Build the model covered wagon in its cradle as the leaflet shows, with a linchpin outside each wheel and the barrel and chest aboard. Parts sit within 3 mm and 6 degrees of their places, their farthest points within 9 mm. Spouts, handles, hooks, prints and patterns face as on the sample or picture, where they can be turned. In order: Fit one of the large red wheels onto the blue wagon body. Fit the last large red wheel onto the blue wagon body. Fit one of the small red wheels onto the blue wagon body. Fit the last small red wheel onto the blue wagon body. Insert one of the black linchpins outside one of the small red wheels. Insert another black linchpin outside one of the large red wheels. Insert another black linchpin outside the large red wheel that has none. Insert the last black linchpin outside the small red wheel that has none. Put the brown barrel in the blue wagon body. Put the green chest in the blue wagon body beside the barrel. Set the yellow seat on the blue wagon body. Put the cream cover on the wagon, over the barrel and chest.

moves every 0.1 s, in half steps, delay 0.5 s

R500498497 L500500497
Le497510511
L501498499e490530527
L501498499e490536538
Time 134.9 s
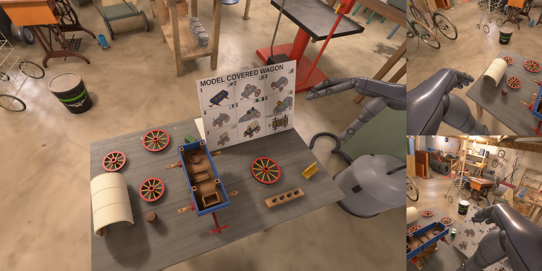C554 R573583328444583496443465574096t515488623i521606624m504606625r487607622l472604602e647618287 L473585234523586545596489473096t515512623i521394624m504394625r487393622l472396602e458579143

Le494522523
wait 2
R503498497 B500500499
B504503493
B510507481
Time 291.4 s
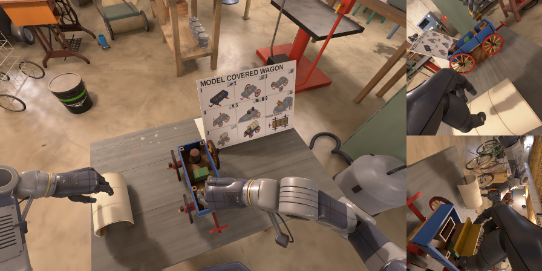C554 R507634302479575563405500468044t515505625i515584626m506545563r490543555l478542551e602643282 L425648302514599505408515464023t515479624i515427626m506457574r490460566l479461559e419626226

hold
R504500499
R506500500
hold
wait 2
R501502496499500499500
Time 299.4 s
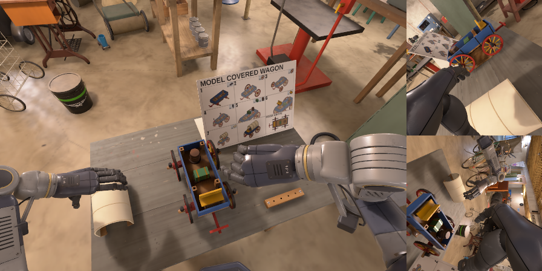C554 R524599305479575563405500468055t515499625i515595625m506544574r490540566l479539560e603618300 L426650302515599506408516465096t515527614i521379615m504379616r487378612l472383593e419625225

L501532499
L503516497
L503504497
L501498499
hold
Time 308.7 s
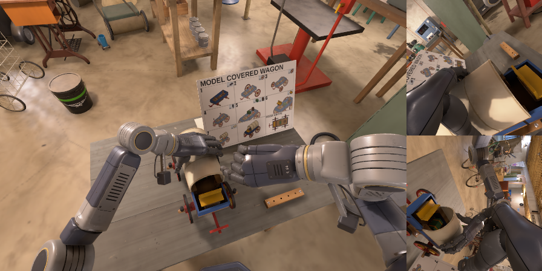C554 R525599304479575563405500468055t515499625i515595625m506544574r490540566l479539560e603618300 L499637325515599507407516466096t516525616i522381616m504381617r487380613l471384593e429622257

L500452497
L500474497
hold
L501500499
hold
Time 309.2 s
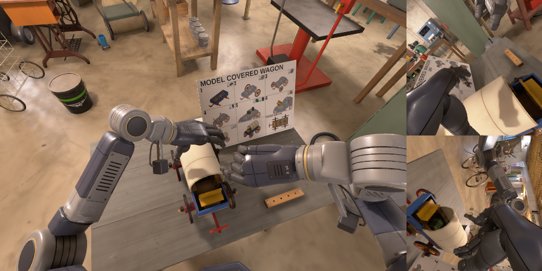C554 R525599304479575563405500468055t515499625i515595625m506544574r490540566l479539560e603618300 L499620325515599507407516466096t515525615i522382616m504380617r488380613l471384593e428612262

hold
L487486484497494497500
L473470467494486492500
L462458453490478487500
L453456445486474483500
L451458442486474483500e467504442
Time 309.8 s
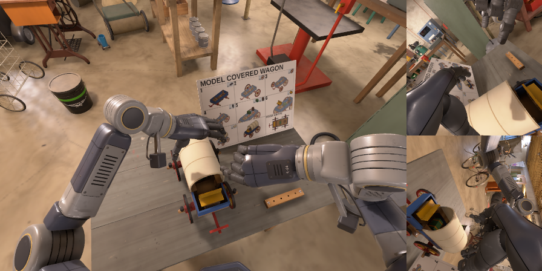C554 R525599304479575563405500468055t515499625i515595625m506544574r490540566l479539560e603618300 L499617325515599507407516466096t515525615i522382616m504380617r488380613l471384593e428610263

L452466443486474486500
L460482452487480487500
L472496463490486490500
L486500480496492496500
L496500493
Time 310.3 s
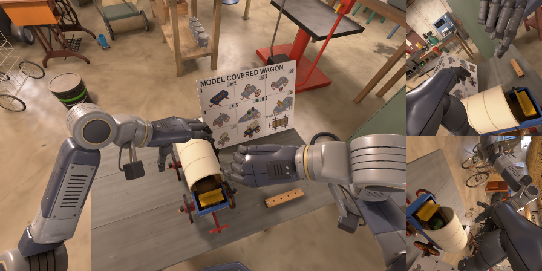C554 R524599304479575563405500468055t515499625i515595625m506544574r490540566l479539560e603618300 L488607313526596501419523446096t515525615i522382616m504380617r488380613l471384593e420612250

hold
hold
hold
hold
hold
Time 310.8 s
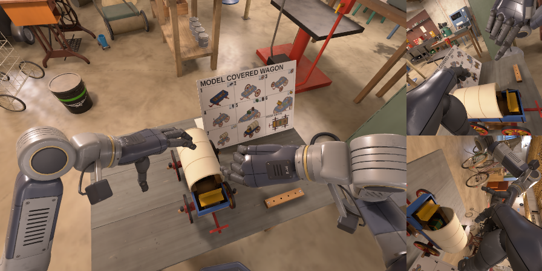C554 R524599304479575563405500468055t515499625i515595625m506544574r490540566l479539560e603618300 L482604305533594499428525435096t515525615i522382616m504380617r488380613l471384593e417615241

hold
hold
hold
hold
hold
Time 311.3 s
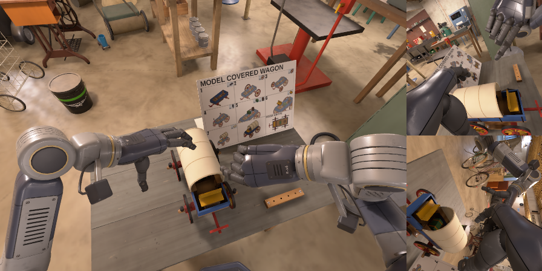C554 R524599304479575563405500468055t515499625i515595625m506544574r490540566l479539560e603618300 L482604305533594498428524435096t515525615i522382616m504380617r488380613l471384593e417615241

hold
hold
hold
hold
hold
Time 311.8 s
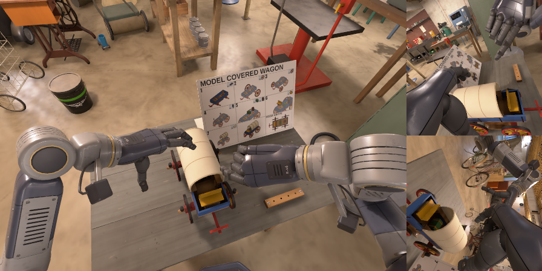C554 R524599304479575563405500468055t515499625i515595625m506544574r490540566l479539560e603618300 L482604305533594498428524435096t515525615i522382616m504380617r488380613l471384593e417615241

done
